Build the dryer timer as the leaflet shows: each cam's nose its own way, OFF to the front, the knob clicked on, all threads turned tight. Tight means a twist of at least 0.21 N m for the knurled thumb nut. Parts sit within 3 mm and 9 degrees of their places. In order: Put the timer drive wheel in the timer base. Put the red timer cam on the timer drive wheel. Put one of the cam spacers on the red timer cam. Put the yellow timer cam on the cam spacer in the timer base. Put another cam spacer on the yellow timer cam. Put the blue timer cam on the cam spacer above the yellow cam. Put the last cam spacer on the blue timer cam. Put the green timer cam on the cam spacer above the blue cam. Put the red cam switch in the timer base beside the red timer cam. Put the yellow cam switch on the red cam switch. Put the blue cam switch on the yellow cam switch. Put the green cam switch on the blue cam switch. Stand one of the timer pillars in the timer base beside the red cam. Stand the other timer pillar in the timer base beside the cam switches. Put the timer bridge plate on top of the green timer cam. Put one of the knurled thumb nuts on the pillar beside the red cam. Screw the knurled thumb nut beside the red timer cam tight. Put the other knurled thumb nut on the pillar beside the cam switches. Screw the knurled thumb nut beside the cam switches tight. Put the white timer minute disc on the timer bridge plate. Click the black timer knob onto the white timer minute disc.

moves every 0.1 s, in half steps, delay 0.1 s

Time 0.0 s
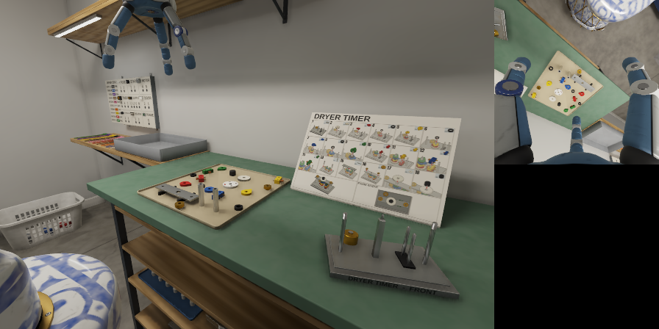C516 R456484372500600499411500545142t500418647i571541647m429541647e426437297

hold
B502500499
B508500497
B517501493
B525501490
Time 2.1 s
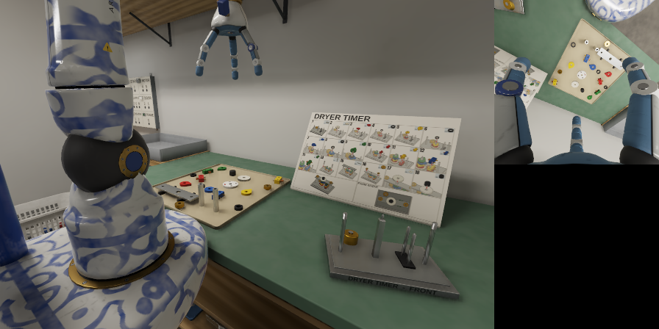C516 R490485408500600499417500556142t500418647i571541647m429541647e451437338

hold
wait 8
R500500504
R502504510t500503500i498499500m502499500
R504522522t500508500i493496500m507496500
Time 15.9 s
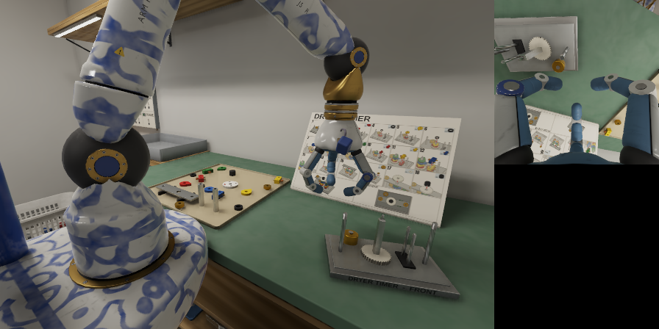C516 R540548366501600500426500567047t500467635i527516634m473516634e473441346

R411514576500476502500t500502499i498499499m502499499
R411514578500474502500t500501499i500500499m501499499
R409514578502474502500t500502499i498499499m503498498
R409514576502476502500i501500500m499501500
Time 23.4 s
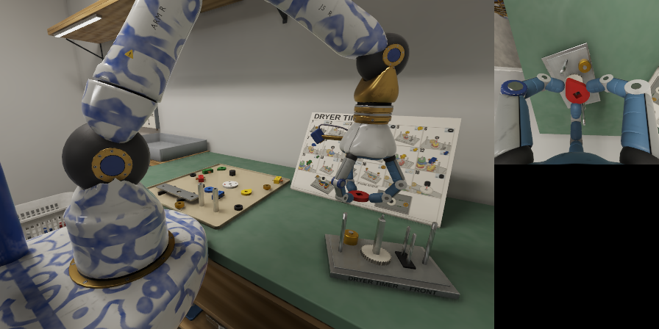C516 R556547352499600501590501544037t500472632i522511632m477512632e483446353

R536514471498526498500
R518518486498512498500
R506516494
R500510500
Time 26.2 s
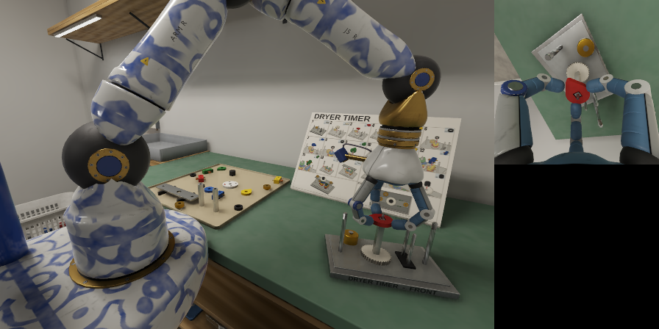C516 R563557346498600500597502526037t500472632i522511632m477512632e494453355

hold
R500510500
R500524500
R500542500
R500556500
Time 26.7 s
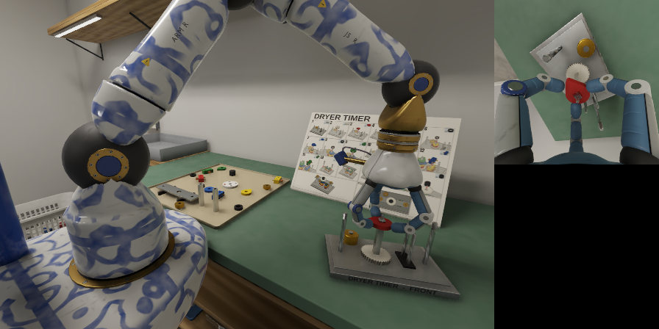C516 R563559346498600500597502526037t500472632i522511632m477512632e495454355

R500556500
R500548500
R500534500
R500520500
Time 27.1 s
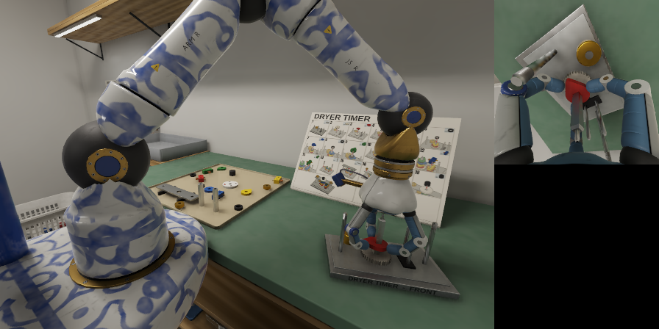C516 R563572346498600500597502526037t500472632i522511632m477512632e501459357

R500510500i499501499m501501499
Rt500499500i502503500m498502500
Rt500498501i504503501m497503501
Ri504503501m497503501
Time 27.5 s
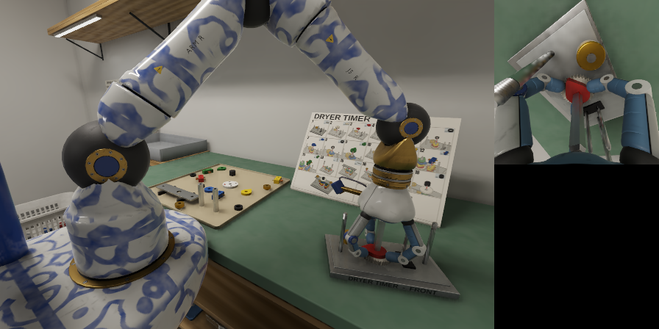C516 R563574346498600500597502526038t500472632i523512632m477512632e502459357

Rm497503501
Rm497502501
Rm497502501
hold
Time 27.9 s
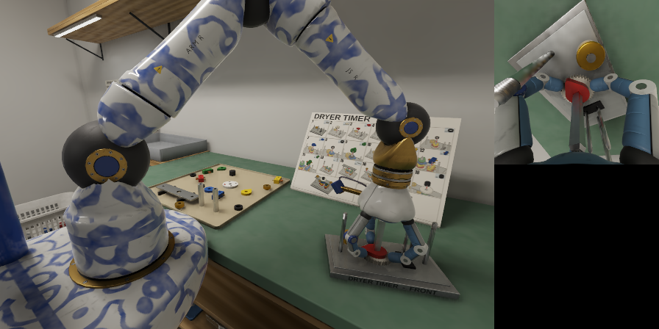C516 R563574346498600500597502526044t500470633i526515633m474515632e502459357

hold
R500498500m499500501
R500486500m501499500
R498470500
R498442500
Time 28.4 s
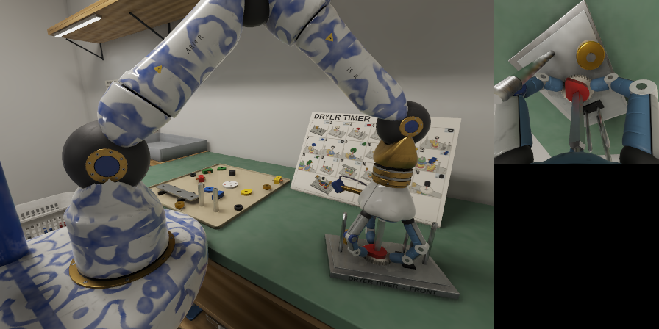C516 R563573346498600500597502526046t500470633i527515633m472516633e501459356

R496418502
R484406512500504502500
R470410529500508502500t500504500i497499500m503498500
R449440549500512500500t500503499i498499499m502499499
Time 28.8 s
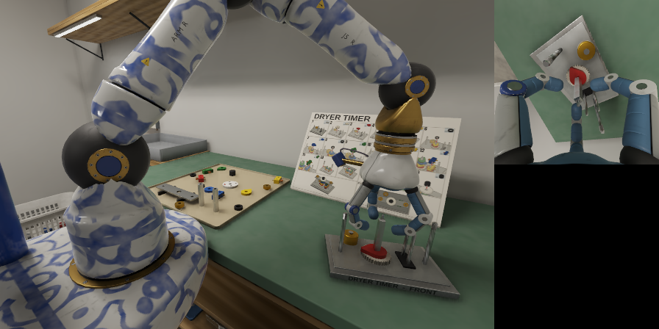C516 R560554348498600500597502524045t500470633i527515633m473515633e489450354

R429476567500516500500t500503499i497498499m503498499
R417500579500518502500t500499500i500499500m501500500
R413514582500520502500t500502500i498499499m503498499
R411518584500522502500t500501501i499499501m501499501
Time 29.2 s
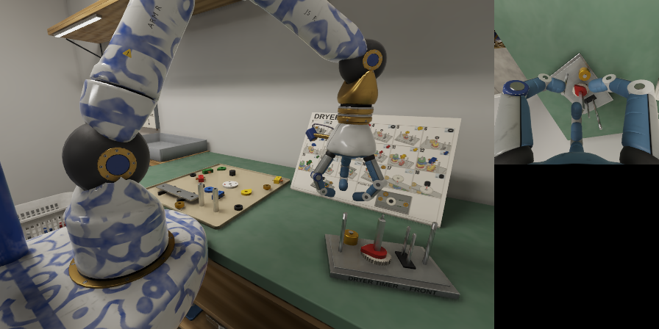C516 R547549361499600500599501513039t500473632i524514632m476514632e478445355

R411520586500520502500t500501500i498499500m502499500
R411520584500520500500t500501499i497499499m502499499
R411518584500522500500t500501500i499500500m501500500
R411518582502522502500t500500501m499500500
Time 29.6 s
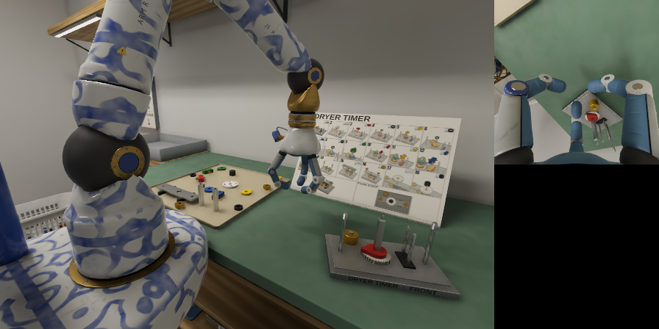C516 R527553379499600499600501498036t500474632i522513632m478513632e467441356

R411520584502520502500t500499501
R411518584500520502500e468504527
R411518584500520500500
R411520584502522500500
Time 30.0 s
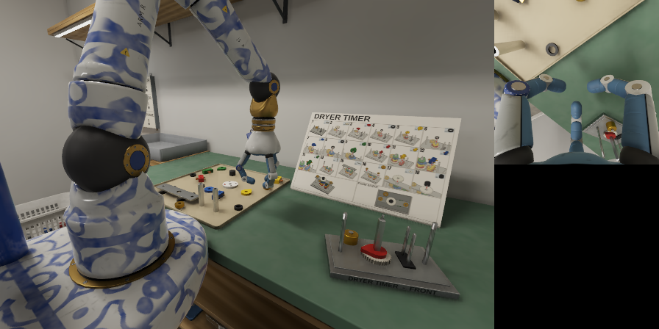C516 R508557397499600499598501482036t500474633i522513632m477513632e460441359

R411520582502522502500
R413518584500520502500
R413518586500520500500
R411518584502520500500
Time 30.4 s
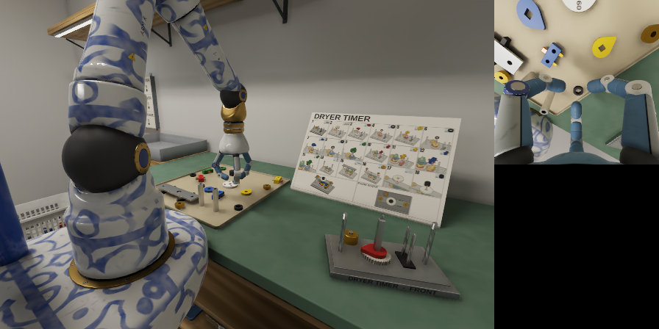C516 R486562418500600499594500465036t500474633i522513632m477513632e451445371

R411518582502520502500
R415518579502520502500
R421518575502520500500
R437518559502516500500
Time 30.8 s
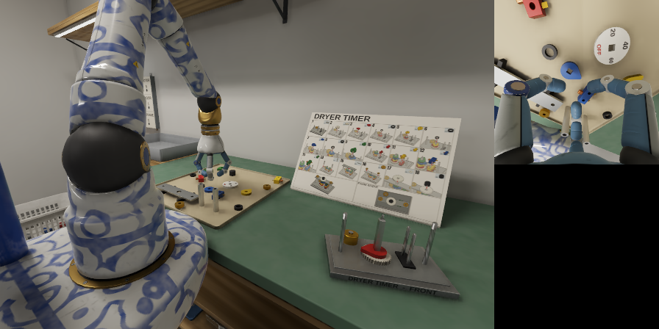C516 R468566434500600499588500452036t500474633i522513632m477513632e445449378

R457520543502510500500
R478520524502506502500
R492516510
R500510502
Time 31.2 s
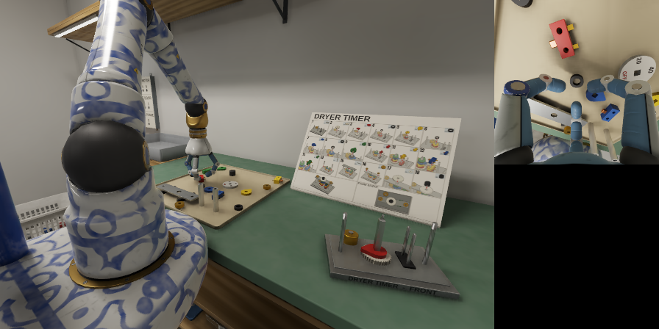C516 R458571444500600499583500444036t500474633i522513632m477513632e439454385

R500504500
hold
hold
hold
R502508498
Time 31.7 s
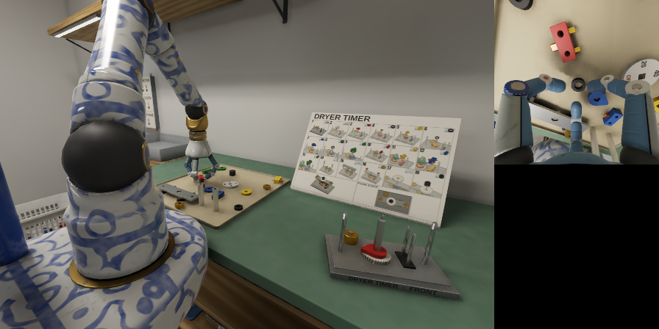C516 R458572444499600500583500444036t500474633i522513632m477513632e439455386

R502518496
R500526496
R500530496
R500526498
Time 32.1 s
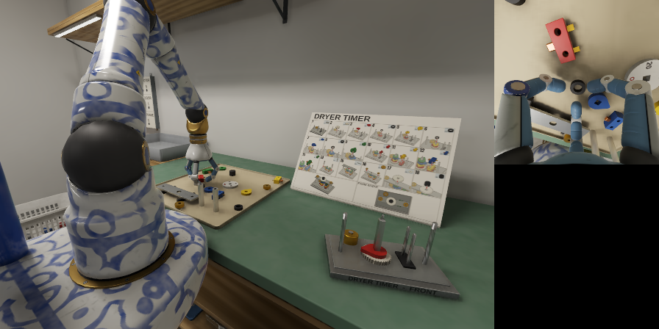C516 R458576444499600500583500444036t500474633i522513632m477513632e440456388

R500520500
R500512500
Rt500503500i498499501m502499501
Rt500505500i497498501m504498501
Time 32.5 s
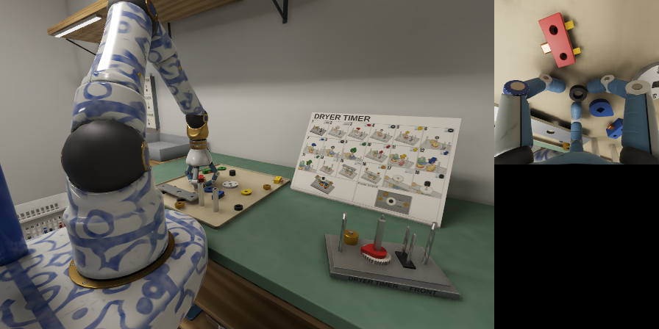C516 R458579443499600500583501444036t500474632i522513632m477513632e440458390

hold
Rt500504501i496498501
Rm504499501
Rt500502501i496498501m504499501
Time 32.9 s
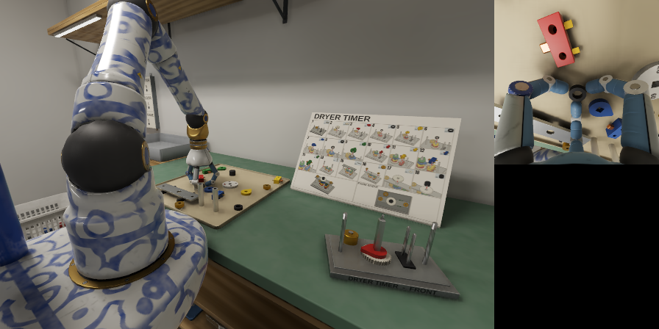C516 R458579443499600500583500444030t500478632i520512632m479511632e440458390

Rt500503500i496498501m504498501
Rt500503500m504498500
Rt500503500i496498500
Rt500499500i500500501m500500501
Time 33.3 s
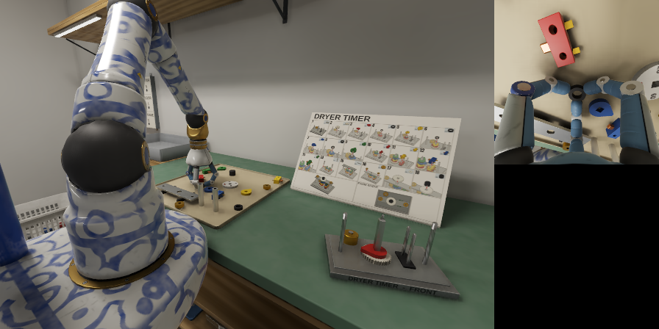C516 R458579443499600500583501444023t500481632i517510632m483509632e440458390

Rt500500499i497499499m502499499
Rt500502499i496498498m504498498
Rt500502499
hold
hold
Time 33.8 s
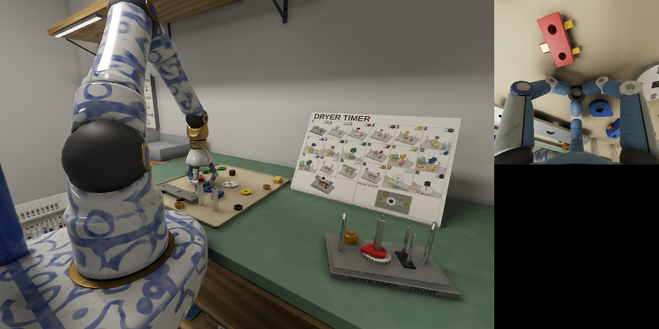C516 R458580443499600500583500444022t500481631i516509631m483509631e440458390

R502492498i497499500m503499500
R506478494t500501500i498499500m502499500
R520464482t500500501i499500500m501500500
R537456463
R561462443
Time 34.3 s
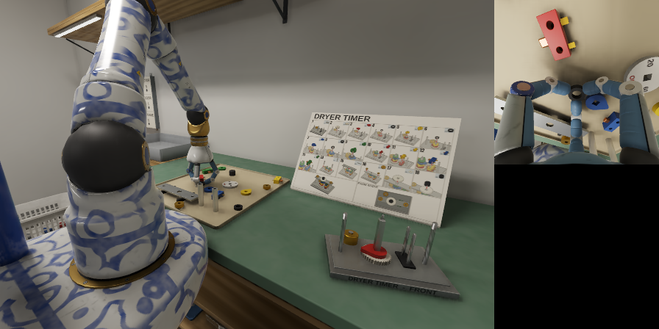C516 R460575442499600500583501444022t500481632i516509632m483509632e441455387

R581472427t500500499
R587478420498500498500
R589478418498500498500
R589478418i499500500
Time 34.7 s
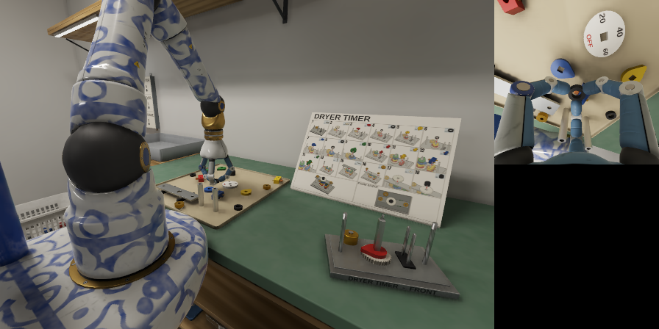C516 R476568427499600500583501444023t500481632i517509632m483509632e448448376

R589478418
R589478418
R591478418
R591478416i499499499
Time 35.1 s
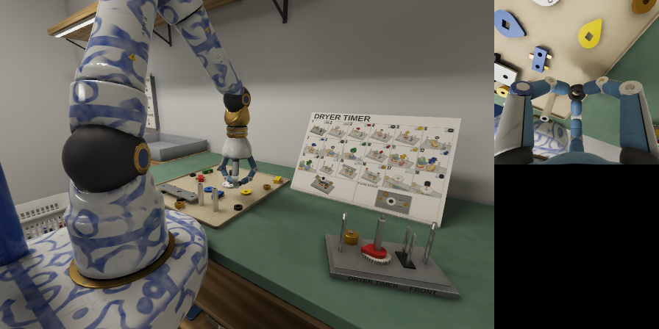C516 R498563406499600500583501445023t500480632i517509633m483509632e458443364

R589478418
R589478418
R589478418
R589478418
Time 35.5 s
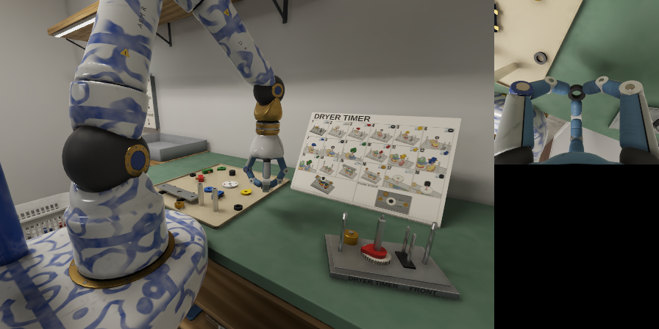C516 R517558388499600500583501444023t500480632i517509632m483509632e464442359

R591478418m501499499
R591478418498500498500
R589478418
R587478418
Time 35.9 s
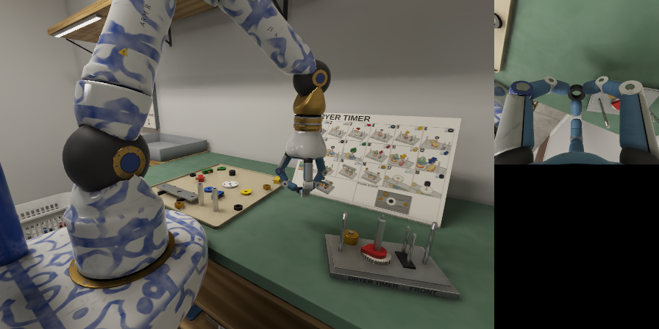C516 R537553370499600500583501445023t500480632i517509632m483509632e473444358

R587478418
R583480423
R575484431
R559496447
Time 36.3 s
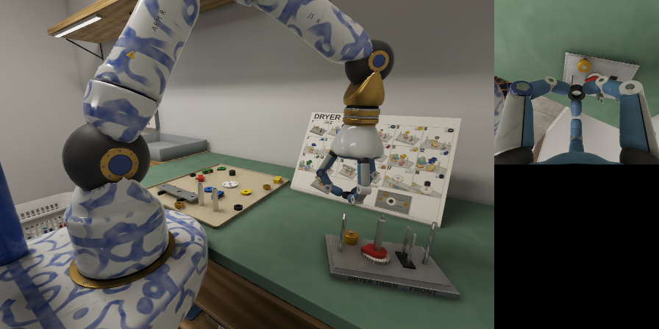C516 R554549355499600500583501444023t500480632i517509632m483509632e482447358

R539510463
R520516482e520512508
R506514494e508506508
R500510500500500498500e500502504
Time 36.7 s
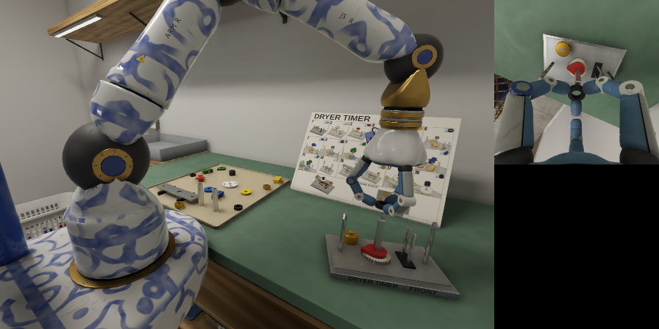C516 R563550346499600500583501444023t500480632i517509632m483509632e491452358

R500506500
hold
hold
hold
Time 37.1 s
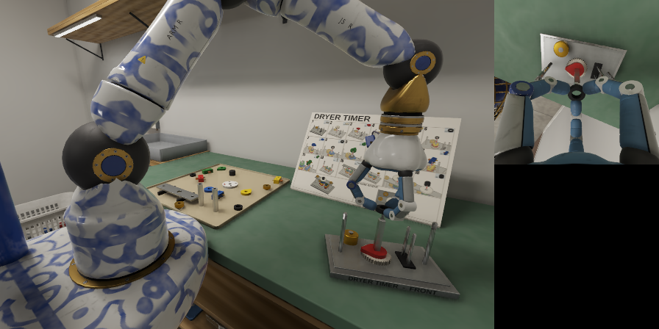C516 R563551346500600500583500444023t500480632i517509632m483509632e491452358

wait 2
R500506500
R500510500
R500512502
R500512502500500498500
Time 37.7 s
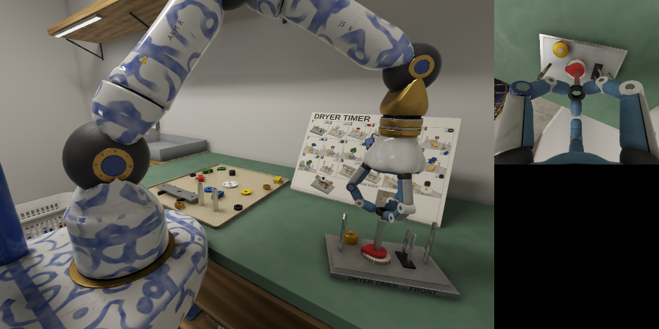C516 R563553346500600500583500444023t500480632i517509632m483509632e492453358

R500512500
R500512500
R500512500
R500510500
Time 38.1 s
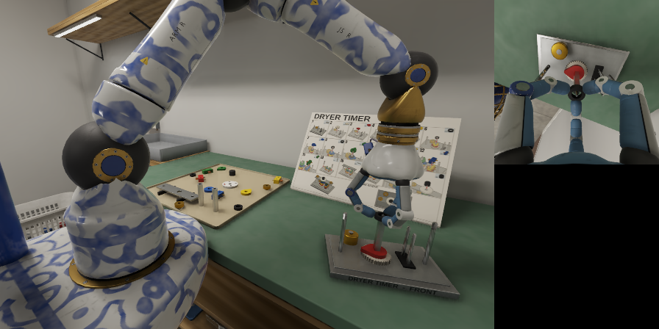C516 R563556346501600500583499445023t500480632i517509632m483509632e492453359

hold
hold
hold
R500510500
R500522500
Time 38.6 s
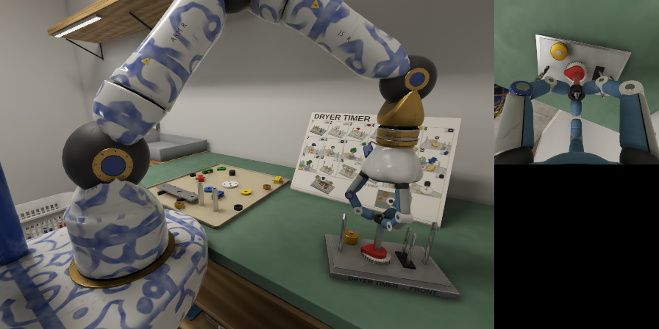C516 R563557346501600500583499444023t500480632i517509632m483509632e493454359

R500538500
R500548500
R500550500
R500544500
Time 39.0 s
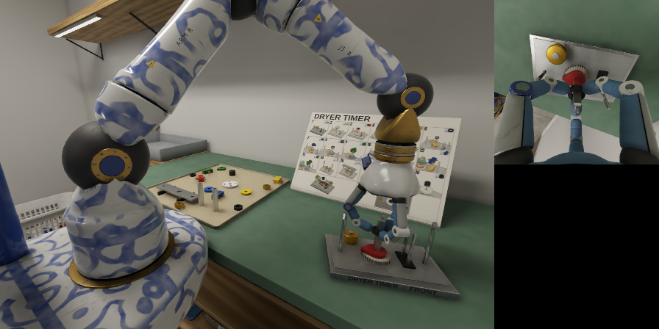C516 R563564346501600500583499444023t500480632i517509632m483509632e496456360

R500530500
R500518500m501500500
Rm501500500
Rt500499500i501500500m499500500
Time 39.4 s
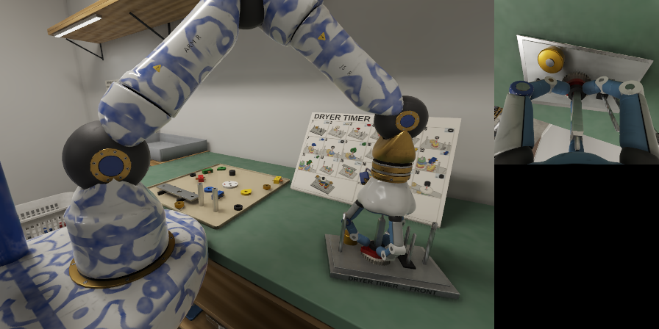C516 R563572346501600500583499444023t500480632i517509632m483509632e500459360

Rt500498500i501501500m499501500
R500500500t500497500i502501500m498501500
Rt500497500i503502500m497502500
Rt500497500i504503500m497502500
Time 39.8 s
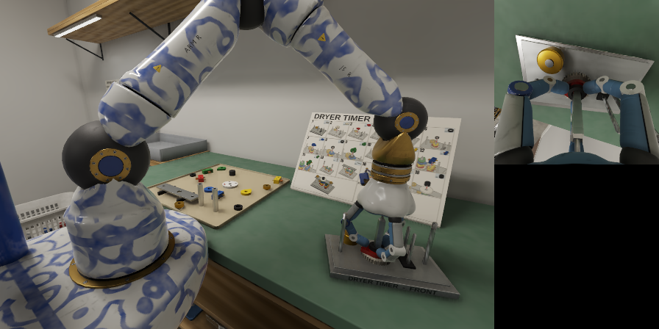C516 R563572346501600500583499444026t500478632i518509632m482510632e500459360

Ri503502500m497502500
hold
hold
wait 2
Ri500501500
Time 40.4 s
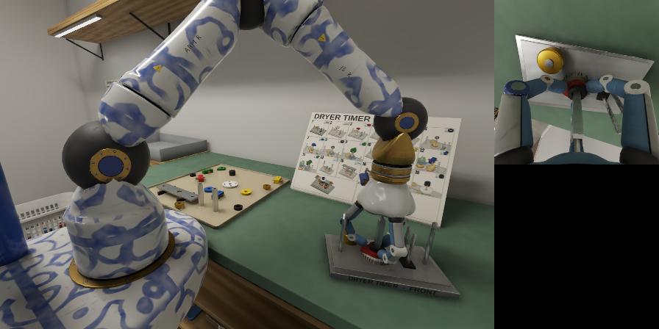C516 R563572346501600500583499444034t500475632i522513632m478512632e500459360

Rm500501500
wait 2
R500486500
R500470500
R498444500
R496424504500498500500
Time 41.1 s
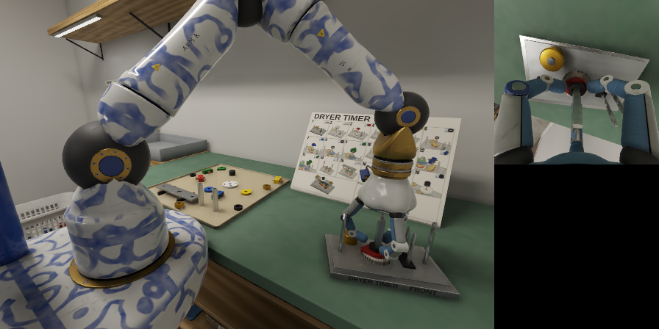C516 R563569346501600500583499445034t500475632i522513632m478513632e498458360

R486416516500492502500
R473422532500486502500t500497500i503501500m497501500
R457452555498476500500t500494500i505503500m495503500
R445482571498468500500
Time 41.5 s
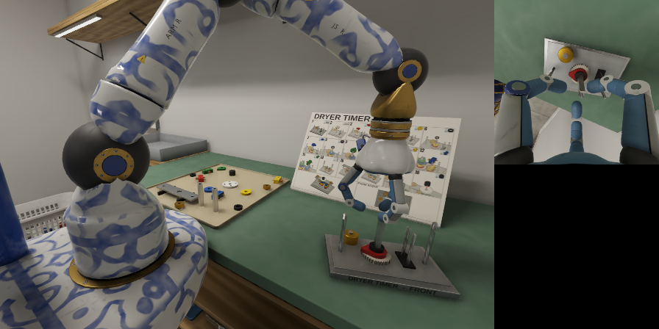C516 R560552350501600500586499450035t500475632i522513632m478513632e488450358

R439506581500464502500
R435520585500462502500
R433524585500462502500
R433524587500462502500
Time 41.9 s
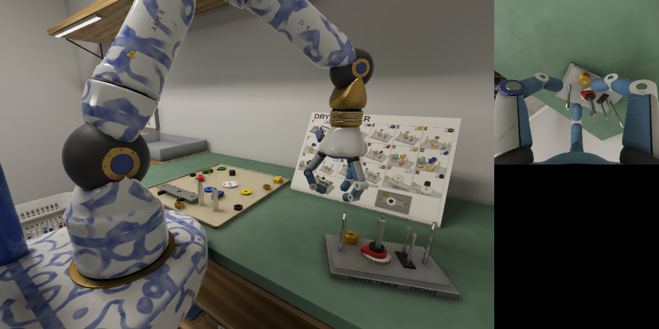C516 R547552367501600499597499474045t500470632i526515632m473515632e478446359

R433522585500462502500
R433522585500462502500
R433524585502462502500
R435524585502462502500
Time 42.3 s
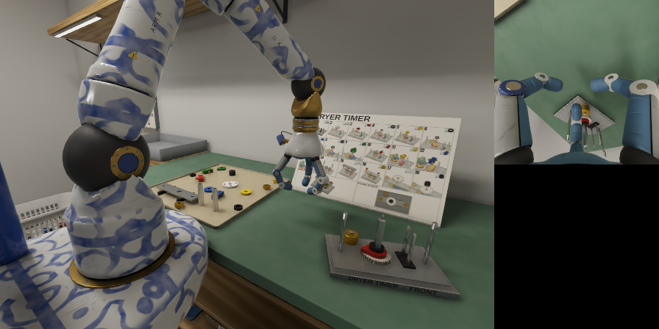C516 R532557386500600499600500503046t500469632i526516632m473515632e472445362

R435522583500464500500
R433522583500464500500
R433524585502462502500
R435524585502462502500
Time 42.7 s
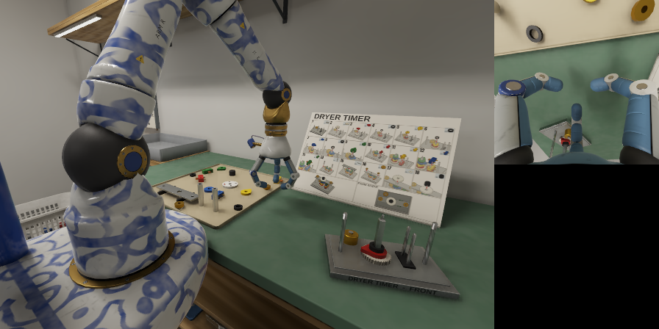C516 R518562404501600499595500532046t500469632i526516632m473515632e468446368

R437522581502464502500
R441520575502466500500
R455522559502474500500
R471522539502482502500
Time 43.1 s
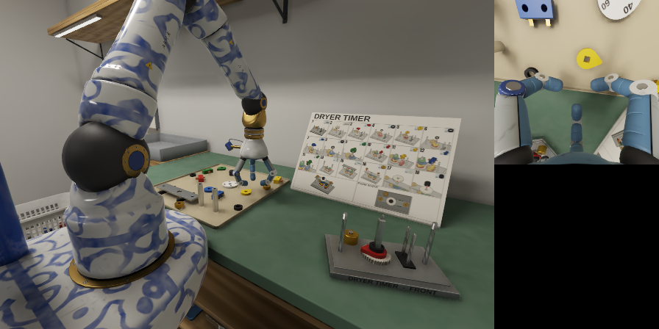C516 R504567422500600499582500557046t500469632i526516632m473515632e466449376

R484520520502490502500
R494516508500496500500
R500508502
R500504500
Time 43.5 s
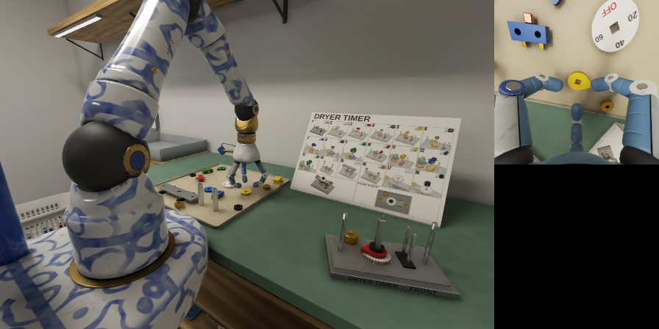C516 R499572428500600499577501564046t500469632i526516632m473515632e466452381

R500502498
hold
hold
R498508500
